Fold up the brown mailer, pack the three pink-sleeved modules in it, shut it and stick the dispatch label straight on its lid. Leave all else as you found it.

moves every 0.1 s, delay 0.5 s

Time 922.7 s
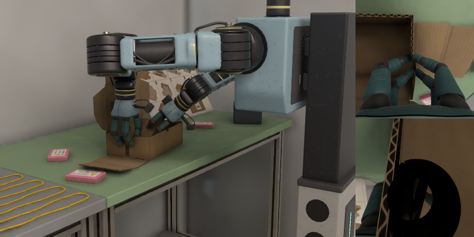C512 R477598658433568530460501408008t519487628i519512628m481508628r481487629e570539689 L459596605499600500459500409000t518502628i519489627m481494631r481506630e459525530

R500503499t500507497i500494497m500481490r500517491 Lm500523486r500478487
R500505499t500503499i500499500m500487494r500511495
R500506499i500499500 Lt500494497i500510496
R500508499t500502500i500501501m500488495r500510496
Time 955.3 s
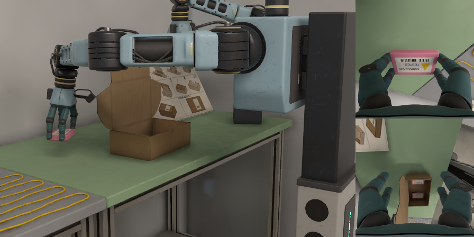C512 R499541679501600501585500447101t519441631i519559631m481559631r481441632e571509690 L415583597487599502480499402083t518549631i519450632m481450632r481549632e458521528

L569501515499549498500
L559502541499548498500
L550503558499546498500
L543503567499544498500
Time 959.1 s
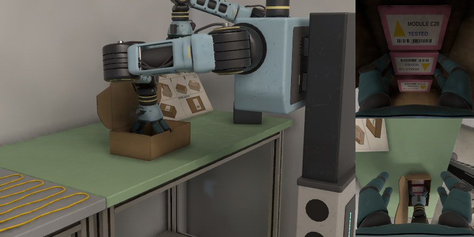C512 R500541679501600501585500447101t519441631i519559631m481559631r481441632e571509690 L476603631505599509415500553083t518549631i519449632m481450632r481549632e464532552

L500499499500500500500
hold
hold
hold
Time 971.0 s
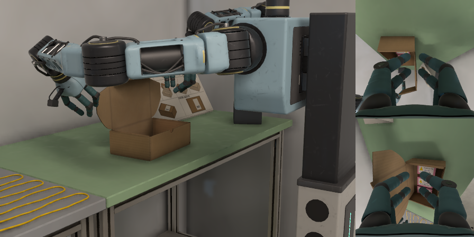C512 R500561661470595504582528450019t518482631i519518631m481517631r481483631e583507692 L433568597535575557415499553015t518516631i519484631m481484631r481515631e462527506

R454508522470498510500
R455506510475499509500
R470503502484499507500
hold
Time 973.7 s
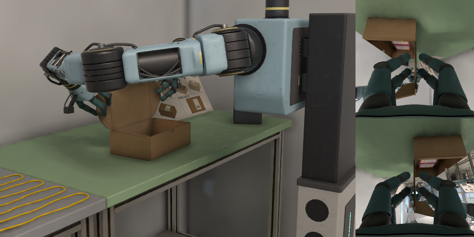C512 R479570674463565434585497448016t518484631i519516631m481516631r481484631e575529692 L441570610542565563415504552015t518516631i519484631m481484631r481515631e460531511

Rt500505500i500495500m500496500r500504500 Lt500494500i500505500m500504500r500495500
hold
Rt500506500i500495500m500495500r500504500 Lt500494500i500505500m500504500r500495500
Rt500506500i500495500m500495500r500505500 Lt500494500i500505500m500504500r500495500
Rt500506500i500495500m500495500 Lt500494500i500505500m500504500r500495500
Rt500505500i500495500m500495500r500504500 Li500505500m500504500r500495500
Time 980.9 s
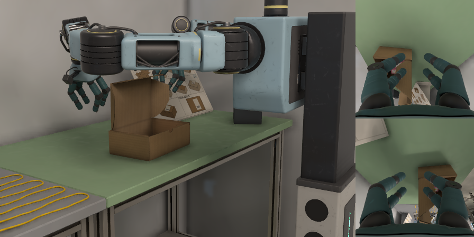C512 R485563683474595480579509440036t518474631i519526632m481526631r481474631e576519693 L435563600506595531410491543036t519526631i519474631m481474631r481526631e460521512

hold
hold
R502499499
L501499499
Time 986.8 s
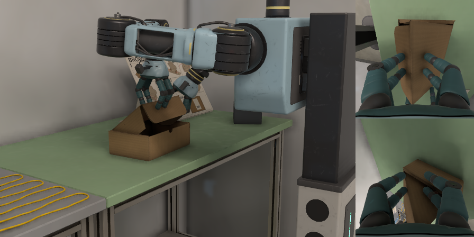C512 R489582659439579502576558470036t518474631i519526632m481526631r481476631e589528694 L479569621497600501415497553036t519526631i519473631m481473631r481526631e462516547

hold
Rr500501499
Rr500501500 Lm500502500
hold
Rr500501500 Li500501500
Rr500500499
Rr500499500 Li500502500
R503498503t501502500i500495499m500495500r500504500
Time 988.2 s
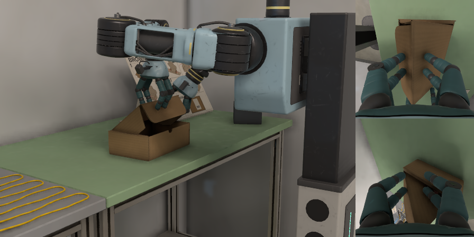C512 R489582660439579502576558470033t518475631i519524631m481525631r481476631e591528694 L479569621497600501415497553035t519526631i519474631m481474631r481526631e462516546

R537463529488532479500i500510503 L505512495511500517500i500500499
R535465528487536480500r500497501 L504513496511500518500
R529470526486539484500 L504514496511501517500t500499499m500501499
R522478525487541490500 L504513496509501515500
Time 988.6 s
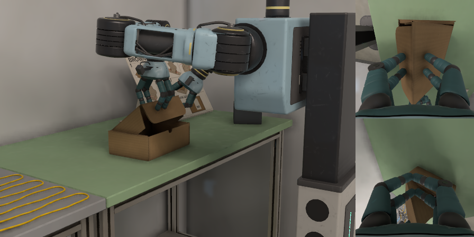C512 R496577670442581504575556466007t519485628i519508626m481510627r481490627e601525693 L480570621493600503415493552035t519526631i519475631m481474631r481527631e462515545

R515485523489542495500e500492499 L504513496508501512500r500499499
R510492521491543500500 L504512497506500510500i500500501m500501500
R505495519493544503500 L504512497505500508500
R503498517494542505500 L504512497504500506500
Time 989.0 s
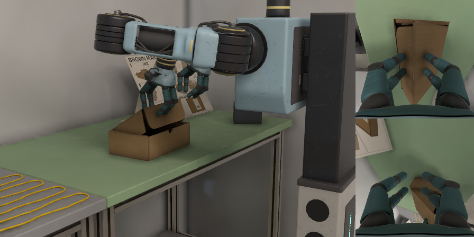C512 R509565681464593509565532431029t519477631i519523631m481522631r481477631e603520693 L481574619473595515419469550036t519526631i519474630m481474631r481527631e461514544

R502499516495537505500 L504512496502500502500t500498500i500503500m500503500r500496500
R501499511496527504500 L504512496498500496500t500495499i500509498m500508498r500491498
R501499505498515502500 L504511496493500489500
L504510496489500483500i500507498
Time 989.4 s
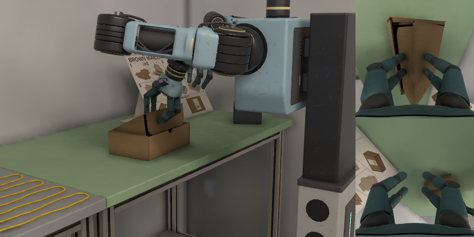C512 R515561689473596511523518404029t519477631i519523631m481523631r481477631e605519693 L482578619459588524425453547035t519526630i519474631m481474630r481526631e462515545

L504509497487500479500t500497500i500503499m500504500r500494499
L503508497487500478500t500499500i500500499m500500501r500497500
L501507498488500479500t500501500i500499500r500499500
R500500499 L500506499490500483500t500502501e501507504
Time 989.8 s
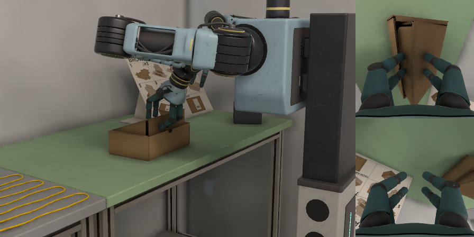C512 R515560695474595516481512402029t519477631i519523631m481523631r481477631e605519693 L484582618458588525426452546032t519525630i519476631m481476630r481525631e461517545

L500506499493500488500t500504501i500495502m500495501r500503501
L500505499496500493500r500504501
L500505498497500496500
Lr500504501
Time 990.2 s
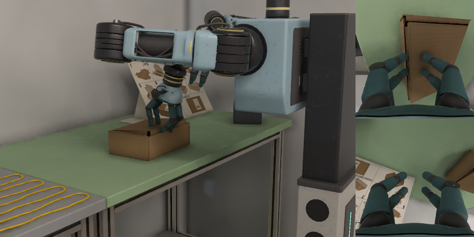C512 R515560695474595517479511403029t519477631i519523631m481523631r481477631e605519693 L485585617481598510417478552027t519522630i519479630m481479630r481523630e461520544

L500505499t500502501
hold
Lt500502501r500504502
hold
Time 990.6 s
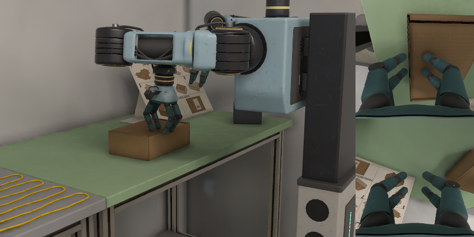C512 R515560695474595517479511403029t519477631i519523631m481523631r481477631e605519693 L486587617496600502415495553034t519525631i519475631m481475631r481525630e461522545

hold
hold
L499505499r500505502
R499500500 Lt500503501
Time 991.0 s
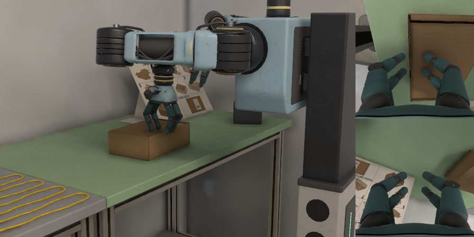C512 R515560695474595517479511403029t519477631i519523631m481523631r481477631e605519693 L486587617495600502415495553035t519526631i519474631m481474631r481525631e461522545

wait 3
R518502507497509506500 L499495499r500506502
R537504514493518512500 L498485499
R557507521489526517500 L490476497500500499500
R566507523487530519500 L482472493501500498500t500499500r500499500
R570508524487532520500 L469476489502500498500t500498499r500496499
R568508524487532520500e567513438 L459483487502500497500
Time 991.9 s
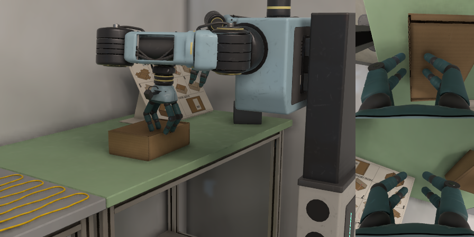C512 R515561695474595517479511403029t519477631i519523631m481523631r481477631e607519692 L486587617496600502415495553035t519526631i519474631m481474631r481525631e461522545

R567509525487532520500e557513434 L453488487502500497500r500497499
R567509525487532520500e544517434 L453490487502500497500
R569510526487532520500 L454489488503500497500
R569509525487532521500 L455489488503500498500
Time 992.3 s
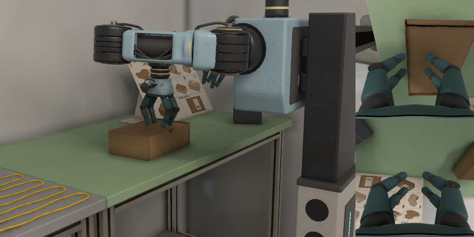C512 R534563703460590515449492414029t519477631i519523631m481523631r481477631e634523678 L481579616498600502415497553037t519528632i519474631m481474631r481530633e460519540

R569510524487532521500 L459490488502500498500
R568510524487532520500e509521455 L465492489502500498500
R564513524487530521500e505519463 L477494493
R558518522488527521500e505497475
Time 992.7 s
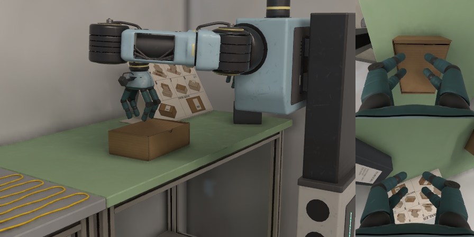C512 R557566712445581520426464443029t519477631i519523631m481523631r481477631e652529655 L465575612502600505415499553036t519526631i519474631m481474631r481526632e459519532

R543528517492520521500e504490485
R527537512496513520500e501499494
R513540507499507517500e497516499
R504536503501503514500e495523501
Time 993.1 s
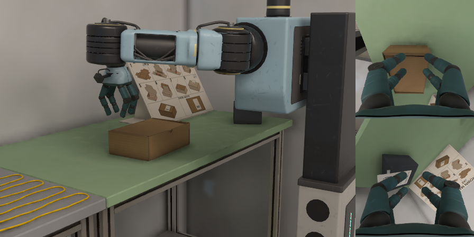C512 R581569722435569531424438481029t519477631i519523631m481523631r481477631e657536638 L452571608505600508415501553036t519526631i519474631m481474631r481526632e459519528

R500523500501501508500e495519502
Re498508500 L500500498
hold
hold
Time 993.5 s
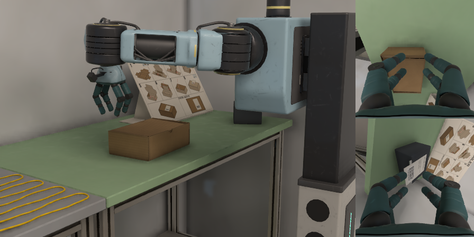C512 R595580728427555540442419503029t519477631i519523631m481523631r481477631e657536634 L450571608505600508415500553036t519526631i519474631m481474631r481526632e459519528

R500499499
hold
hold
R501499499 L500500499
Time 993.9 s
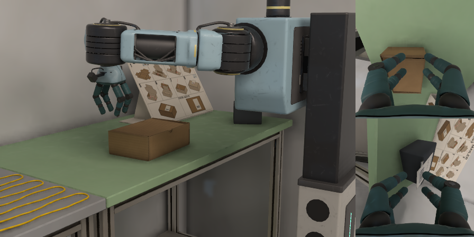C512 R595587729422547542450414504029t519477631i519523631m481523631r481477631e656541634 L450571608505600508415500553036t519526631i519474631m481474631r481526632e459519528

R502499499 L499500499
hold
hold
hold
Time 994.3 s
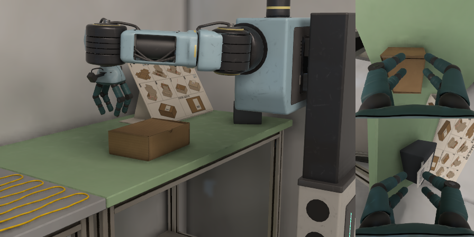C512 R595587729422547542449414504029t519477631i519523631m481523631r481477631e656541635 L450571608505600508415500553036t519526631i519474631m481474631r481526632e459519528

R492500503 Lt500495500i500506500m500505500r500494500
R484501508500499500500
R477501511 Lt500495500i500506500m500505500r500494500
R477501511 Lt500495500i500506500m500505500r500494500
R484499507 Lt500495500i500506500m500505500r500494500
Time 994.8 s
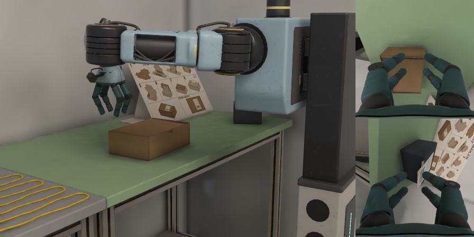C512 R595587729422547542449414504029t519477631i519523631m481523631r481477631e656541634 L450571608505600508415500553036t519526631i519474631m481474631r481526632e459519528

Lt500495500i500506500m500505500r500494500
Lt500495500i500506500m500505500r500494500
Lt500495500i500506500m500505500r500494500
Lt500495500i500506500m500505500r500494500
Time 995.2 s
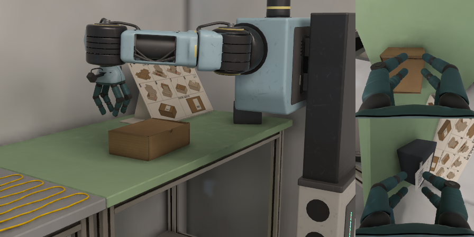C512 R590588732422547541449414503029t519477631i519523631m481523631r481477631e655541640 L450571608505600508415500553025t519521631i519480631m481479631r481520631e459519528

Lt500495500i500506500m500505500r500494500
Lt500495500i500506500m500505500r500494500
Rt500505500i500495500m500495500r500505500 Lt500495500i500505500m500505500r500495500
Lt500495500m500505500
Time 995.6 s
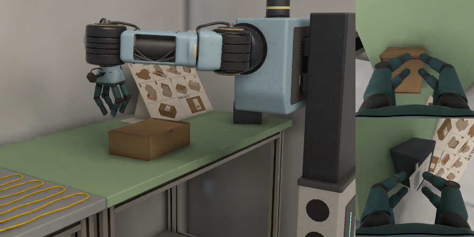C512 R587588734422547541449414503029t519477631i519523631m481523631r481477631e655541641 L450571608505600508415500553010t519514631i519487632m481485631r481513632e459519528

Ri500495500m500495500r500505500 Lt500496500m500505500
Rt500505500i500495500m500495500r500505500 Lt500493497i500512495m500510496r500489495
Rt500505500i500495500m500495500r500505500 Lt500496498i500508496m500506497r500493497
Ri500495500m500495500r500505500 Li500507497r500494497
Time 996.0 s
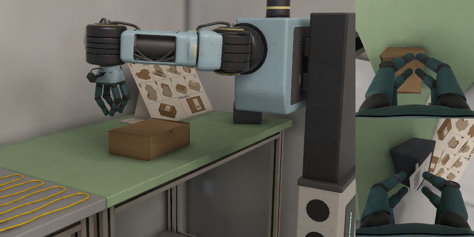C512 R587588734422547541449414503028t519478631i519522631m481522631r481478631e655541642 L450571608505600508415500553000t519508631i519494632m481491631r481506632e459519528

Rt500505500i500495500m500495500r500505500 Li500507497r500494497
Rt500505500i500495500m500495500r500505500 Li500506497
Rt500505500i500495500m500495500r500505500
Rt500505500i500495500m500495500r500505500
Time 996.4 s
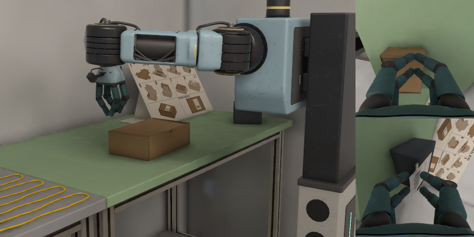C512 R587588734422547541449414503017t519484631i519517631m481517631r481483631e655541641 L450571608505600508415500553000t519506631i519494632m481493632r481505632e459519528

Rt500505500i500499500m500495500r500505500 Lt500497499
Rt500501500i500497499m500499499r500502499 Lt500497498i500506497m500505498r500495497
Rt500502498i500492496m500495497r500507496
R503497499t500506496i500485493m500489494r500513493
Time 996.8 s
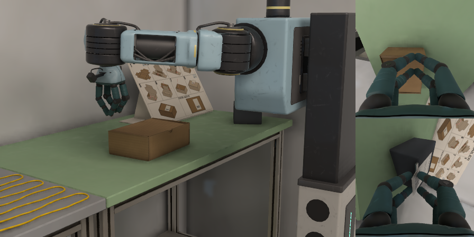C512 R587588734422547541449414503005t519490631i519511631m481511631r481489631e655541641 L450571608505600508415500553000t519506631i519494632m481493631r481505631e459519528

R506493499t500510494i500479489m500483491r500519490 Lt500498499r500495498
R506485499500500498500i500480490 Li500505498
R505476498500501495500t500508496i500482491r500517491
R501467498500500493500m500484491r500515492 Lm500504498r500495498
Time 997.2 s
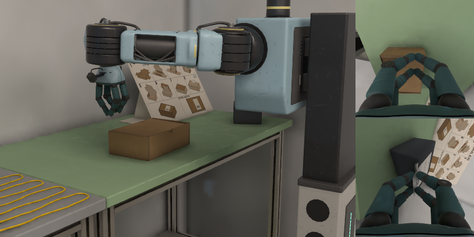C512 R587588734422547541450414503000t519494631i519511632m481507631r481491631e655541641 L450571608505600508415500553000t519506631i519494632m481493631r481505631e459519528

R495462498500500491500i500484492
R488457498499500490500
R480455496499501489500e499448510 Lr500496498
R464464489499502490500e494442514 Li500504498
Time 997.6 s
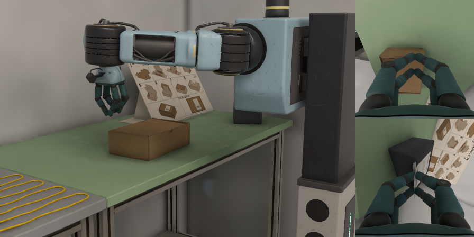C512 R588585734423548541448414504000t519496629i519507630m481505630r481494630e656538641 L450571608505600508415500553000t519507631i519494631m481493631r481505631e458519528

R447476482499504490500e485435522 Lt500498499
R436486477499505491500e472427530
R431491474499505492500e461426534
R430494471499504494500e461451536
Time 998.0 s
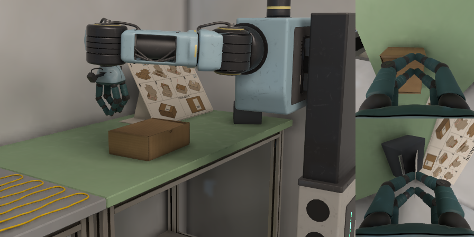C512 R586572734429557541439421505000t519496629i519507630m481505630r481494630e657522643 L450571608505600508415500553000t519507631i519494631m481493631r481505631e459519528

R430495470499504494500e471486540
R433494472499505494500 Lt500498499i500504498
R434492473500506495500
R435493468501507496500
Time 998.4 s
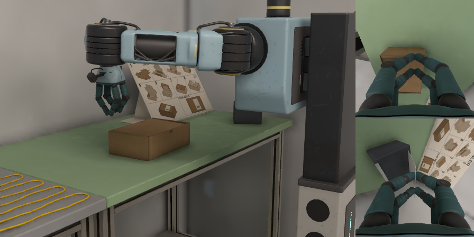C512 R566563727441568544428431510000t519496629i519507630m481505630r481494630e648497652 L450571608505600508415500553000t519507631i519494631m481493631r481505631e459519528

R436495462501507498500 Lm500503498
R439497456501507500500
R442498453501507502500
R446500449501507503500e418593530
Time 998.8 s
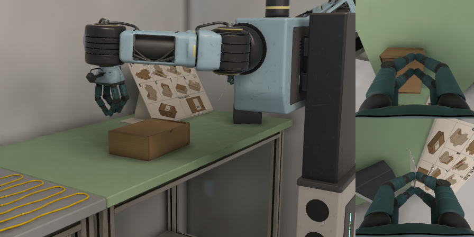C512 R542562717449573545423438515000t519496629i519507630m481505630r481494630e638497668 L450571608505600508415500553000t519507631i519494631m481493631r481505631e458519528

R449500444501507502500e407582515
R458500436501507502500e407561502
R468500429501507501500 Li500503498r500497498
R479500428501506501500e422527487
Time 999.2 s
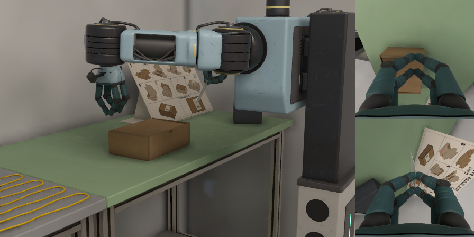C512 R522561705454574549423439520000t519496629i519507630m481505630r481494630e621522687 L450571608505600508415500553000t519507631i519494631m481492630r481505631e459519528

R484500430501505501500e429489494 Lt500499499
R487501434501505502500e434452499
R485503437502506504500m500483490e433432496
R483507441504506507500e432435482
